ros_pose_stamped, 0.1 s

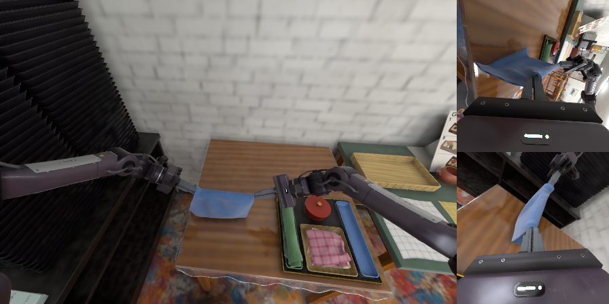R 517 -63 870, 0 88 -47, 76 31 57, 2. L 515 184 872, 0 -84 -54, 11 -54 83, 3. Base. Head 6 44. Camera 138 9 1453, 71 8 -70, 11 -99 0
right_pose: {position: {x: 0.5168, y: -0.0629, z: 0.8697}, orientation: {x: -0.359, y: -0.780, z: -0.466, w: 0.214}}
right_gripper: {position: 0.0024}
left_pose: {position: {x: 0.5146, y: 0.1844, z: 0.8716}, orientation: {x: 0.877, y: 0.049, z: -0.027, w: 0.477}}
left_gripper: {position: 0.0030}
base: {forward: 0.0000, left: 0.0000, turn_left: 0.000}
head: {pan: 0.106, tilt: 0.767}

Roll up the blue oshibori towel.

right_pose: {position: {x: 0.4998, y: -0.0623, z: 0.8449}, orientation: {x: -0.412, y: -0.765, z: -0.436, w: 0.236}}
right_gripper: {position: 0.0032}
left_pose: {position: {x: 0.4971, y: 0.1850, z: 0.8460}, orientation: {x: 0.878, y: 0.051, z: -0.031, w: 0.474}}
left_gripper: {position: 0.0036}
base: {forward: 0.0000, left: -0.0001, turn_left: 0.000}
